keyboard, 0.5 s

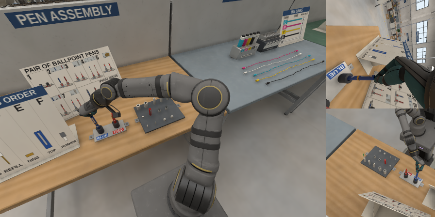R -313 461 381, -28 87 41, -90 -9 -43, 0, tips 12 36 105, 14 45 106, 5 37 58. Base. Camera 614, 0 74 67, 100 0 0

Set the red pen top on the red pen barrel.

> r1 thumb 0 -3 1 index 0 1 0 middle 0 0 3
